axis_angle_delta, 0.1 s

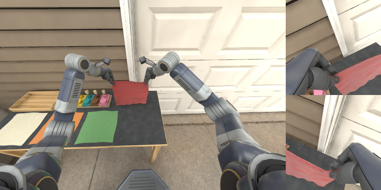R 598 -37 293, 0 35 -94, 100 1 0, 0, tips 9 41 125, 17 49 125, 6 45 63, -10 43 56, -22 42 51. L 600 165 292, 0 -30 -95, -100 4 -1, 0, tips 14 -40 125, 17 -51 125, 6 -45 63, -10 -43 56, -22 -42 51. Base. Camera 116 -3 672, 69 -3 -72, -4 -100 0

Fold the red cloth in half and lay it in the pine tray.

right position: -1.9 2.5 0.1; rotation: -0.83 0.03 0.56 1.8; thumb: 0.7 1.4 -0.5; index: 0.2 -1.2 -0.5; middle: 0.0 0.0 0.0; ring: 0.0 0.0 0.0; little: 0.1 -0.1 0.0
left position: -1.9 2.4 0.1; rotation: 0.56 0.05 -0.83 0.8; thumb: 0.3 -1.5 -0.5; index: 0.3 1.2 -0.4; middle: 0.0 0.0 0.0; ring: -0.1 0.0 0.0; little: 0.1 0.0 0.1
base: 0.0 0.0 0.0
